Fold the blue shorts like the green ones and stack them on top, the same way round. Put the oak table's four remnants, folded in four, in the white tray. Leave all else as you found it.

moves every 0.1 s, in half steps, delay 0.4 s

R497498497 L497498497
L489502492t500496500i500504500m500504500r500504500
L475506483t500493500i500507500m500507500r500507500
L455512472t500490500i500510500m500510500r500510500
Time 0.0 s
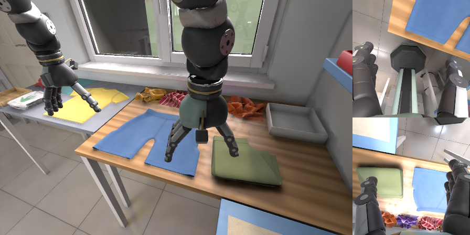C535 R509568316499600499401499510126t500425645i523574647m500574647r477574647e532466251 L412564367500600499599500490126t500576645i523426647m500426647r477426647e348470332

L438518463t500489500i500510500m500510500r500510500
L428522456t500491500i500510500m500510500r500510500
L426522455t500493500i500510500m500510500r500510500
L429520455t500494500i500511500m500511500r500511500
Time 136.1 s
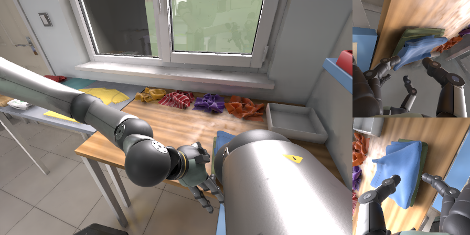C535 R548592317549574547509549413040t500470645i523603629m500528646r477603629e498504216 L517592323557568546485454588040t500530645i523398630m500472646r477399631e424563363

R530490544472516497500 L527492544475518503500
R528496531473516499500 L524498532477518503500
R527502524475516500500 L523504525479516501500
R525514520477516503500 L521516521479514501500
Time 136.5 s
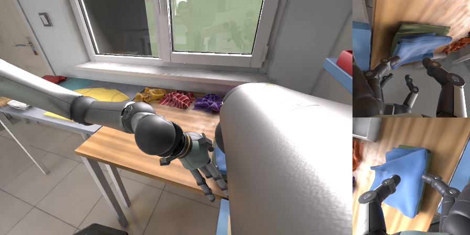C535 R553590325552579533503537407039t500470645i523603629m500528646r477603629e502501230 L521590331559574531494466594040t500530645i523398630m500472646r477399631e420567367

R525526517480514503500 L521528518480514503500e494508475
R520530511483512503500 L517534514484512501500
R510530507487508501500 L508530506489510500500
R501524501492504500500 L501522501493506501500
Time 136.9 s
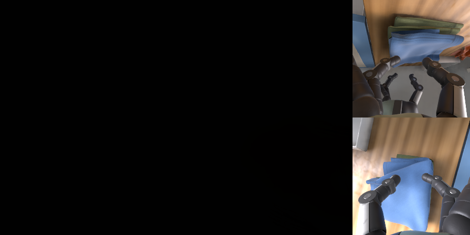C535 R560591331554583511493518402039t500470645i523603629m500528646r477603629e503499254 L527591337560579510506483598040t500530645i523398630m500472646r477399631e415573363

R497518500 L497520500
R497516500 L497518500
R497516500 L497516500
R499512501 L499512501
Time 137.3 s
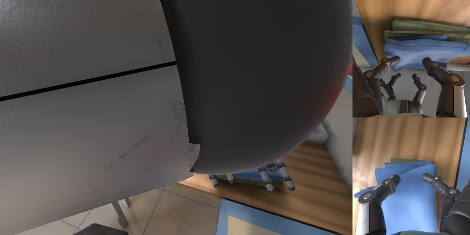C535 R564598333553585498485507401039t500470645i523603629m500528646r477603629e501504271 L531598340559581496515494599040t500530645i523398630m500472646r477399631e414574359

R497508500 L497508503
L497504500
L497500500
R497498500
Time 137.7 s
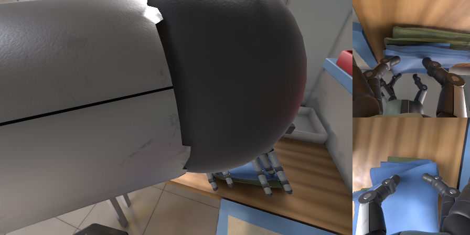C535 R564602333553585497485506401039t500470645i523603629m500528646r477603629e500506274 L531602339558581495515495599040t500530645i523398630m500472646r477399631e413575360

hold
hold
R497500500 L497500500m500500501
R497502500 L497502500
R497502500 L497504500
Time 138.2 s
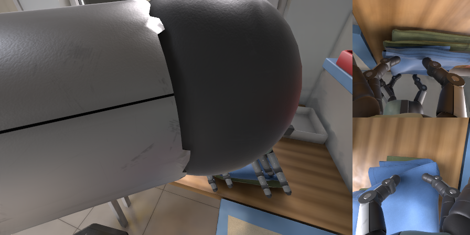C535 R564603333553585497485506401039t500470645i523603629m500528646r477603629e500507274 L531603339558581495515494599040t500530645i523398630m500472646r477399631e413575360

hold
hold
hold
Le506492511
Lm500499500e511484528
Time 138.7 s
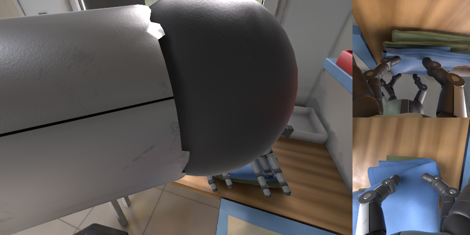C535 R564604333553585497485506401039t500470645i523603629m500528646r477603629e500508274 L531604339558581495515495599040t500530645i523398630m500472647r477399631e413575360

L499498501e517474540
Le520470545
L499498501500500500500e521466544
Lm500499500e527454558
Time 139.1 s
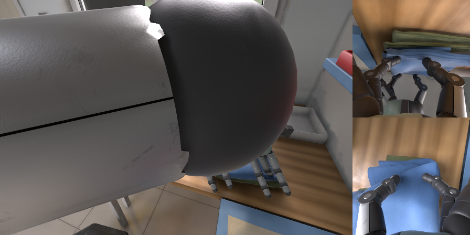C535 R564604333553585497485506401039t500470645i523603629m500528646r477603629e500508274 L531604339559581495515495599039t500530645i523398630m500473647r477399631e413575361

L497498503e526452551
Le523454540
Le523450540
Le524446538
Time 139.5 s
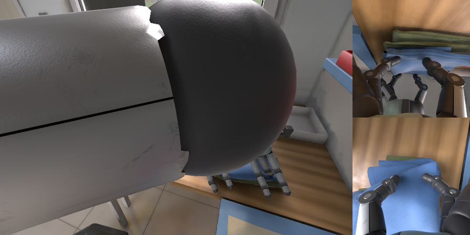C535 R563604333553585497485506401039t500470645i523603629m500528646r477603629e500508274 L531604339559581496515494599040t500530645i523398630m500473647r477399631e416570369

Le524446532
R499498499 Le523444528
Le523442523
Le521438521
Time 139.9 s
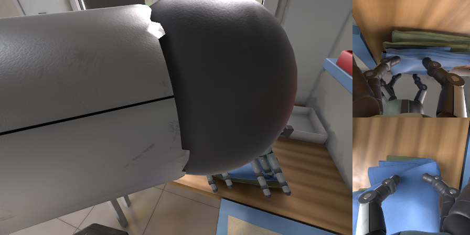C535 R564604333553585497485506401039t500470645i523603629m500528646r477603629e500508274 L531604339559581496515494599040t500530645i523398630m500472647r477399631e421560379

Le523438517
R497494500 L497494500e518446513
R494484500 L496484501e510466507
R490472501 L494472503
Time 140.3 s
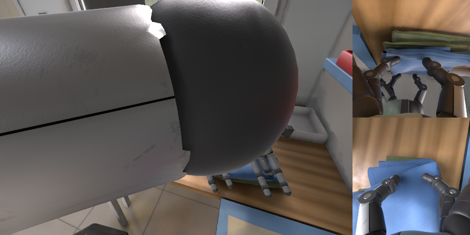C535 R564604333553585497485506401039t500470645i523603629m500528646r477603629e500508274 L531604339559581496515494599040t500530645i523398630m500472647r477399631e425548386

R486460503 L489460503
R486454506 L484454504
R483458506 L483458506m500501500
R482464507501502501500 L482464507501500501500
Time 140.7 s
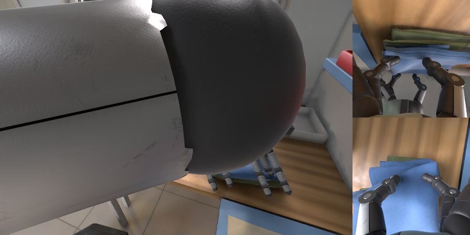C535 R563602333553585497485506401039t500470645i523603629m500528646r477603629e500507274 L530602340559581496515494599041t500530645i523398630m500472647r477399631e429537389

R480470509504506504500 L477470509503502506500
R477472509504508507500 L475470511504504507500e504474507
R476472510506508508500 L472472517504504507500e503468511
R475472514506508508500 L468474521506502508500e500468514
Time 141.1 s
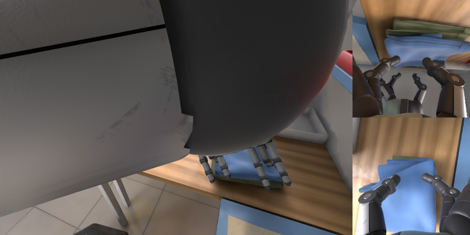C535 R560593334553585497485506401039t500470645i523603629m500528646r477603629e500502272 L528594341559581496515494599040t500530645i523398630m500472647r477399631e428534392

R473474516506508508500 L463474523506502508500e496476516
R473476518504508507500 L462474527504504510500e493476518
R470476521506508508500 L459476530504504510500e489458528
R470476521506508508500 L455478534506502508500e487446530
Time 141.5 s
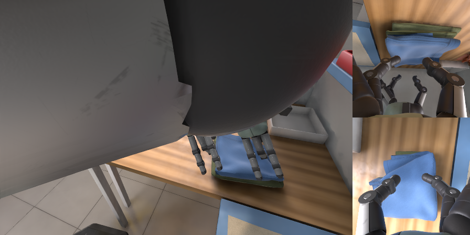C535 R556588336548588498479509403039t500470645i523603629m500528646r477603629e500499272 L522588344554584497518492598040t500530645i523398630m500473647r477399631e428529395

R469476523506508508500e489480523 L451476538506502508500e483438537
R468480524506506508500e486476525 L448480538503504508500e473438535
R465480527506506508500e486480525 L445480544504504510500e469436540
R463482528506508508500e486482525 L442480547506504508500e465436533
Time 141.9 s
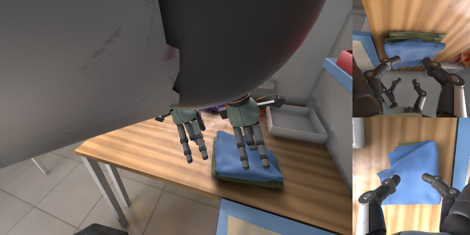C535 R550583341542591499472512405039t500470645i523603629m500528646r477603629e499496274 L514583350549587499521490597040t500530645i523398630m500473647r477399631e426522400

R463482531507508507500e485482530 L439482550506504508500e460436534
R462484533507508507500e483486531 L436484552504502510500e455446537
R460486534506508508500e480484534 L432486557504502510500e448466538
R459488535506508508500e477482534 L429488560506504508500e445474538
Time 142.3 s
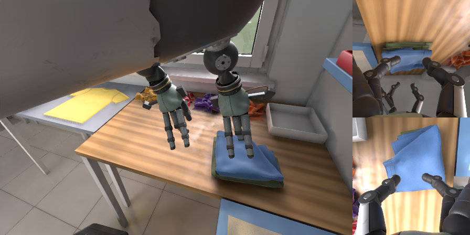C535 R544579347537593500466514407039t500470645i523603629m500528646r477603629e497491278 L503579359544590501524487596040t500530645i523398630m500473647r477399631e420509408

R458488537506508508500e479486533 L427490562506504508500e438468537
R455490537506508508500 L424492562504504510500e434474535
R453492538506508508500 L420492567504502510500
R458496537506506506500 L424494562506502508500
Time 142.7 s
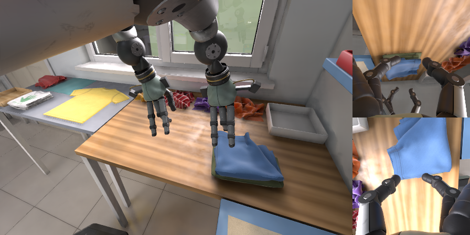C535 R535576354531595502460515410039t500470645i523603629m500528646r477603629e493487283 L488576371538592503527485595040t500530645i523398630m500473647r477399631e410497417

R465496530504504504500 L441496548504502507500e445484521
R477498517504504504500 L460498531e462476510
R489498506503502503500 L482498513
L494498500
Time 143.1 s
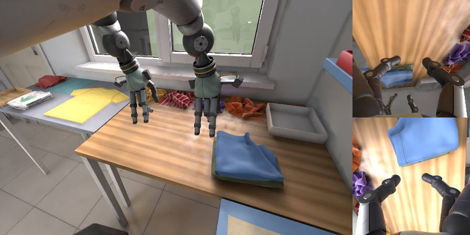C535 R526574363526597505453517413039t500470645i523603629m500528646r477603629e489485289 L472574386533594506530484594040t500530645i523398630m500473647r477399631e394492425

hold
hold
hold
hold
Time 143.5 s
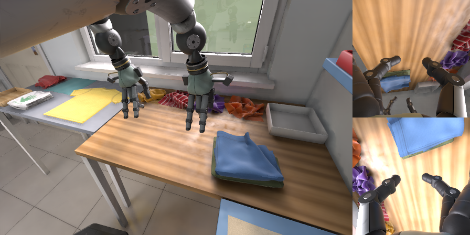C535 R522574367524597506451517415039t500470645i523603629m500528646r477603629e488486292 L464574392531595507532483593040t500530645i523398630m500473647r477399631e385489429

R500500494 L501500496
hold
R500500494
L499498496
hold
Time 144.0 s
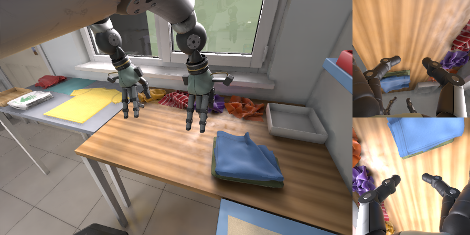C535 R522574367524597506451517414039t500470645i523603629m500528646r477603629e488486292 L464574392530595507531483593040t500530645i523398630m500473647r477399631e385489429

hold
B502498505
B505493514
B510487526
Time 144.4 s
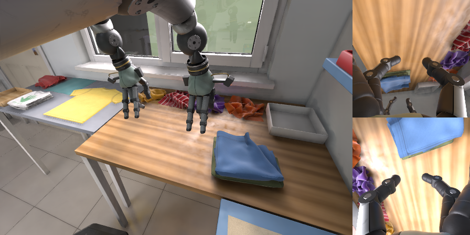C535 R522574366524597506451517414039t500470645i523603629m500528646r477603629e488486292 L465574392530595507531483593040t500530645i523398630m500473647r477399631e385489428

B515482538
B520478549
B524474558
B527471565
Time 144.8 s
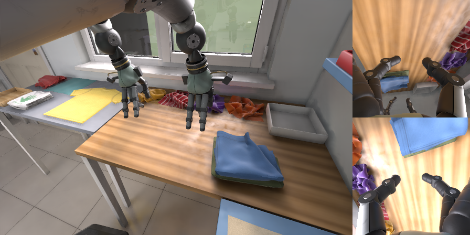C535 R521574370524597507454517413039t500470645i523603629m500528646r477603629e489486294 L464574394530595508529483594040t500530645i523398630m500473647r477399631e384489428

L499498499 B529469570
B532466576
B532466576
B531467576
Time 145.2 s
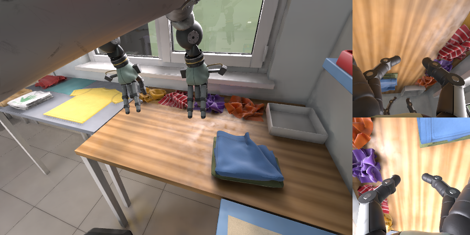C535 R521574388522597510468517407039t500470645i523603629m500528646r477603629e499486307 L460574403528595512514483598040t500530645i523398630m500473647r477399631e376489425

B531467576
B529469571
B526471564
B524474558
